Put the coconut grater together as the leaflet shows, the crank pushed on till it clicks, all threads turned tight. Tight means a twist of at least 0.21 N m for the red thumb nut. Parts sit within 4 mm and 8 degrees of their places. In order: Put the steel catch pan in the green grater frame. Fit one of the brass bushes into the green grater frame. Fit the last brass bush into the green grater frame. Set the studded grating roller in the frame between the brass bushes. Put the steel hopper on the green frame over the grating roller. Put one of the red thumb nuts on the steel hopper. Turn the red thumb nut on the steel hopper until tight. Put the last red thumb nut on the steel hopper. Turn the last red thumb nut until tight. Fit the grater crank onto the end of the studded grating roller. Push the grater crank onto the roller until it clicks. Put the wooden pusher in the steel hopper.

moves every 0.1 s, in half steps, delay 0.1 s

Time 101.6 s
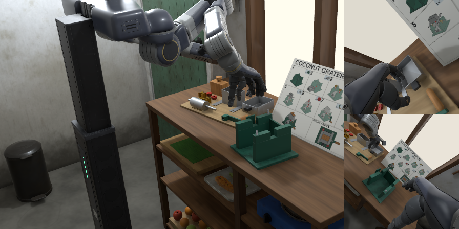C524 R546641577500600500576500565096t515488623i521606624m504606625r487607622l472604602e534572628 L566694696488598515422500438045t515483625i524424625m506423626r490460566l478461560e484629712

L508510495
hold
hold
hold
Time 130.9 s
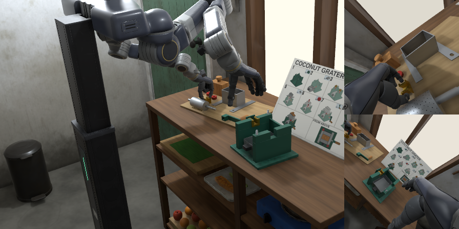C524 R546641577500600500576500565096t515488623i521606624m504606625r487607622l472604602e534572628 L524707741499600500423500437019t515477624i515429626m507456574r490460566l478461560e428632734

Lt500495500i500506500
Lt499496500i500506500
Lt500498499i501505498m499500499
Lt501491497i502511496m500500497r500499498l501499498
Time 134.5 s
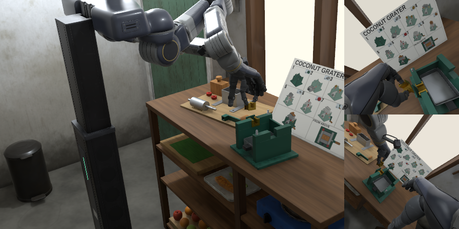C524 R546641577499600500576500565096t515488623i521606624m504606625r487607622l472604602e534572628 L564673636495597478411485456010t517471624i515436625m507455563r490457556l478458551e496623697

L534476406494506501500
L534478408494506501500
L532490410494506501500
L527504418494504499500
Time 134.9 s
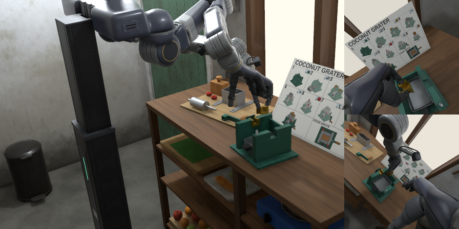C524 R546641577499600500576500565096t515488623i521606624m504606625r487607622l472604602e534572628 L572668615492596474410482461010t517471624i515436625m507455563r490457556l478458551e503618678

L517522450496504498500
L504538481e499506476
L498528500t500484495
L498508504498500498500
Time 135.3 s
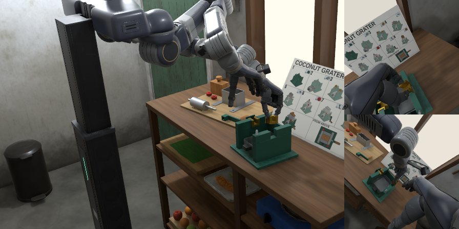C524 R546641577499600500576500565096t515488623i521606624m504606625r487607622l472604602e533572629 L575674605491596472409481463010t517471624i515436625m507455563r490457556l478458551e503618670

L498498504
hold
hold
hold
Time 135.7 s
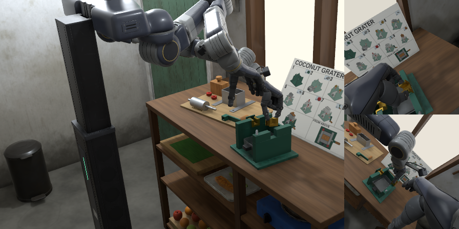C524 R546641577499600500576500565096t515488623i521606624m504606625r487607622l472604602e534572628 L575675605492595471409481464010t516470624i515436625m507455563r490457556l478458551e503619671

L496498502
L494498505
hold
hold
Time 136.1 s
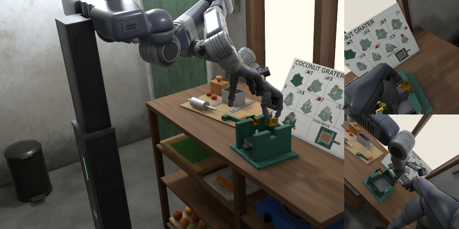C524 R546641577499600500576500565096t515488623i521606624m504606625r487607622l472604602e533572628 L575675605492596472409481464010t516470624i515436625m507455563r490457556l478458551e503619671

hold
L496500502496504498500
L496502504494508497500
L496506504496506498500
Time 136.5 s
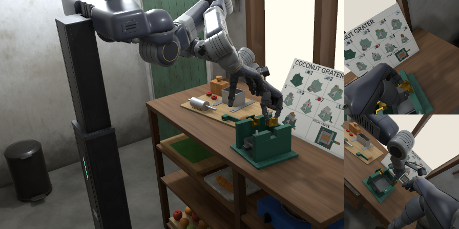C524 R546641577499600500576500565096t515488623i521606624m504606625r487607622l472604602e534572628 L575675606492595470408481466010t516470624i515436625m507455563r490457556l478458551e503620673

L496508502
L496508500
L496508500
L496506500
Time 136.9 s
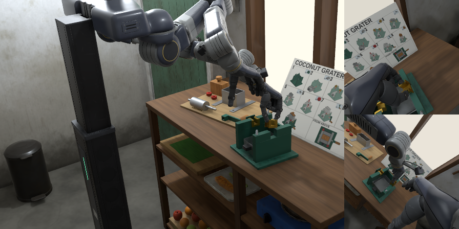C524 R546641577499600500576500565096t515488623i521606624m504606625r487607622l472604602e534572628 L575677606491595469407481468010t516470624i515436625m507455563r490457556l478458551e502621673

L498502500
L502500498
L506498495502500498500
L501500492511498495500
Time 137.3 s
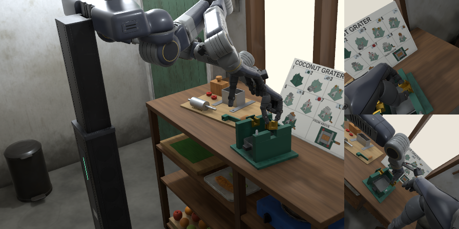C524 R546641577499600500576500565096t515488623i521606624m504606625r487607622l472604602e534572628 L575678606491595469407481468010t516470624i515436625m507455563r490457556l478458551e502621673

L495502489523496491500
L493504489529498491500
L493506489529498491500
L493508491525498493500
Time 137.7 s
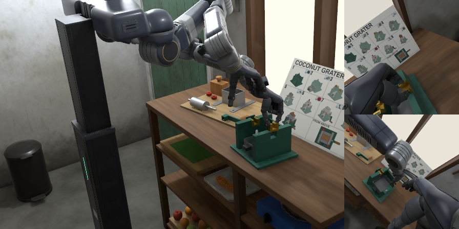C524 R546641577499600500576500565096t515488623i521606624m504606625r487607622l472604602e534572628 L575680603497599486407493464010t516470624i515436625m507455563r490457556l478458551e503618662

L493510495520500496500
L494510499512500499500
L496510500
hold
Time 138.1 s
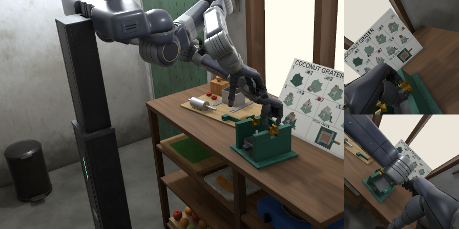C524 R546641577499600500576500565096t515488623i521606624m504606625r487607622l472604602e533572629 L575682603500600499407499463010t516470624i515436625m507455563r490457556l478458551e502618656

hold
L496500502
Lt500484495i503516495
Lt500488497i502512497
Lt500496499i501504499
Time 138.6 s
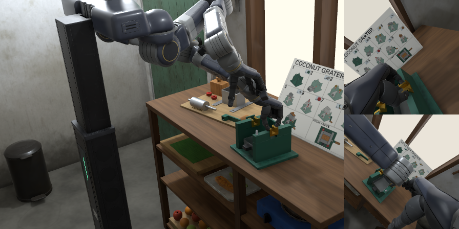C524 R546641577499600500576500565096t515488623i521606624m504606625r487607622l472604602e533572629 L575683603500600499407500463010t516470624i515436625m507455563r490457556l478458551e502618656

Lt500501500i499499500
Lt500502500i499498500
Lt500503500i500497500
Li500497500
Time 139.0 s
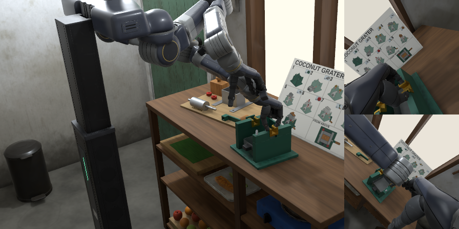C524 R546641577499600500576500565096t515488623i521606624m504606625r487607622l472604602e533572629 L575683603500600499407499463013t516473624i515435625m507455563r490457556l478458551e502618656

Lt500501500i500497500
L498500500i500497500
hold
Li500497501
hold
Li499497501
hold
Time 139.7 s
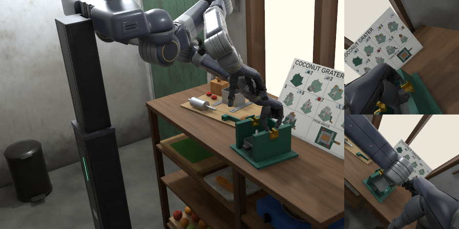C524 R546641577499600500576500565096t515488623i521606624m504606625r487607622l472604602e533572629 L575683603500600499407499463016t515474624i515433625m507455563r490457556l478458551e502618656

L496498500
L496484502
L498466502i500498500
L498458500i501500500m500501504r500502503l500501503
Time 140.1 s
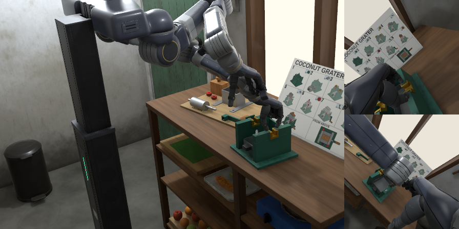C524 R546641577499600500576500565096t515488623i521606624m504606625r487607622l472604602e533572629 L575682603500600499407499463017t515474624i514431626m507455563r490457556l478458551e502618656

L496460500t500501500m500501506r500503504
L496476500i500501500m500500507r500502506l501502506e505484506
Lm500500506l501501503
Lm500500502
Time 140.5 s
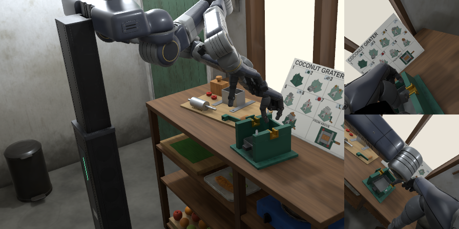C524 R546641577499600500576500565096t515488623i521606624m504606625r487607622l472604602e533572629 L575674603500600499407499463017t515475624i515431626m507456569r490460561l478460555e504614658

Lm500500502r500500502l500500502
Lm500500503
Lt499504501i500494501m499501507
Lt499515502i502484502m499497523r500500501l501501501
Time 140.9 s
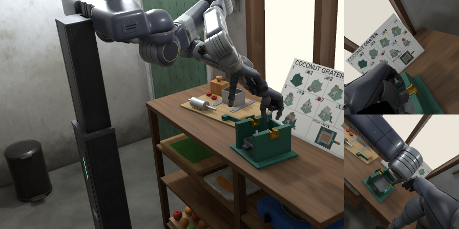C524 R546641577499600500576500565096t515488623i521606624m504606625r487607622l472604602e533572629 L575674603500600499407499463018t515476624i515430626m507457574r490460564l478460558e504614658

Lt500527501i504473501m498477543r500500501
Lt500531498i508471498m499446545r500500502l501500501
Lt501523497i506480497m499446529l500500501
Li505490497m502460508
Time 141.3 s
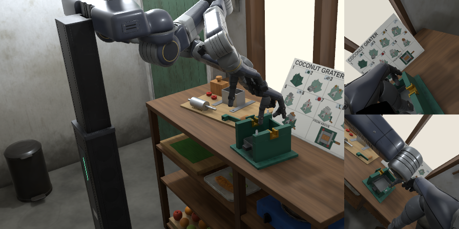C524 R546641577499600500576500565096t515488623i521606624m504606625r487607622l472604602e533572629 L575674603500600499407499463079t515504625i521400626m504422623r490460565l479461559e504614658

Li502497499m502482500
hold
L494498505t500497501i500507501m501505500
L485500526500498500500t500489501i500515501m500512500
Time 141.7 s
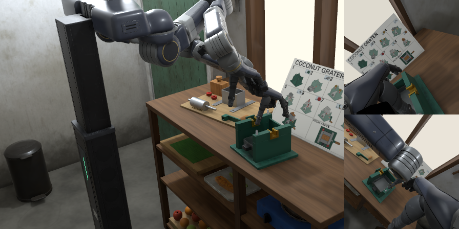C524 R546641577499600500576500565096t515488623i521606624m504606625r487607622l472604602e533572629 L575674603500600499407499463096t515512623i524396625m506396625r490460566l478461559e504614658

L474506551i500514501
L464512572500496500500t499487500i500510500m500512500
L457512587500494500500t499491500m500505500e491522596
L454512592500492500500t500494500m500505500e483520599
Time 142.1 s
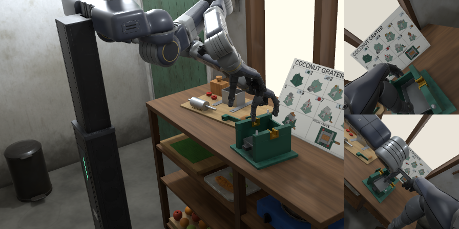C524 R546641577499600500576500565096t515488623i521606624m504606625r487607622l472604602e533572629 L568677618500600499408500460071t515497624i524412626m506410625r490460566l478461559e503619676

L452514592500492500500t500496500i500501500e476522591
L454514592500494500500t500492500i500504500m500505499r500500498l501500499e468522590
L454514592500494500500t500496500i500502500m500502500r501500500l501500500e461520587
L454514592500494502500t500501500i500499500m500499500r500500501e457518581
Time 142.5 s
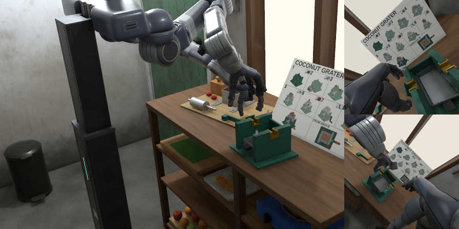C524 R546641577499600500576500565096t515488623i521606624m504606625r487607622l472604602e534572628 L559680636501600498410500456062t515491624i523414626m506414625r490460565l479461559e498623692

L454514592502494502500t500504500i500498500m500498500r500500501l500500501e452514578
L454516592502494500500m500499500e446512574
L454514592500494500500e440510573
L454514592500494502500e435508570
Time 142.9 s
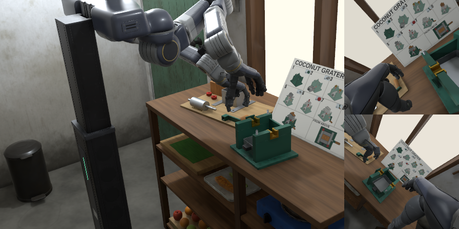C524 R546641577499600500576500565096t515488623i521606624m504606625r487607622l472604602e534572628 L549683656501600499413500452066t515493624i524413626m506412625r490460566l479461560e487626710

L456514591500494502500e433502564
L456514591502494500500e428500558
L456514589502492500500e424498555
L456514589500492500500e421494549
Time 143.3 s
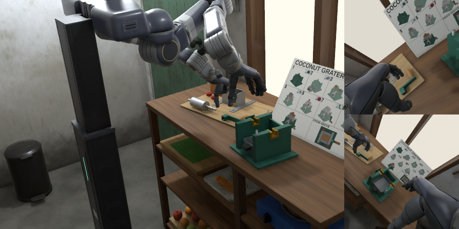C524 R546641577499600500576500565096t515488623i521606624m504606625r487607622l472604602e534572628 L538687680501600499415500447066t515493624i524413626m506413625r490460566l479461560e467627728

L456514591500494500500e419488545
L454514592502494500500e418486539
L454514592502494502500e419484533
L456514589500494502500e421480527
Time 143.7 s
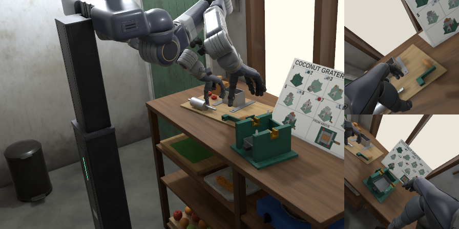C524 R546641577499600500576501565096t515488623i521606624m504606625r487607622l472604602e534572628 L529690698501600500418500443066t515493624i524413626m506413625r490460566l479461560e452625735

L456514589500494500500e422476523
L456514591500494500500e425476516
L457514587500494500500e431476512
L462510575502494500500e446478506
